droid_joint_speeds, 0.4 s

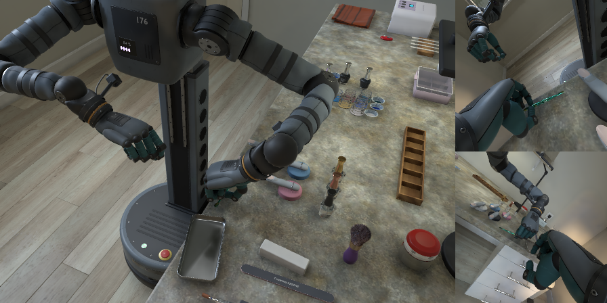R joints 66 25 -82 116 68 -36 1, 311 148 83, 2 40 -92, 3 91 40, 7, tips 18 32 106, 18 62 108, 7 44 74, -10 41 66, -22 39 60. L joints -29 66 26 109 107 -84 -79, 280 307 11, 1 -5 -100, -8 100 -5, 0, tips 18 -37 106, 20 -54 108, 6 -43 69, -10 -41 61, -21 -40 55. Torso joints 618. Camera 806 523 639, -70 -28 -65, -40 92 4

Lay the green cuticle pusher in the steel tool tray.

[0.00, 0.00, 0.00, 0.00, 0.00, 0.00, 0.00, 0.93, 0.000, 0.000, 0.000, 0.000, 0.000, 0.000, 0.000, 0.000, 0.000, 0.000, 0.000, 0.000, 0.000, 0.000, 0.000, 0.27, 0.26, -0.14, -0.12, 0.18, 0.02, 0.21, 1.00, 0.001, -0.007, -0.003, 0.000, 0.007, -0.002, 0.000, 0.000, 0.000, 0.000, 0.000, 0.000, 0.000, 0.000, 0.000, 0.000]
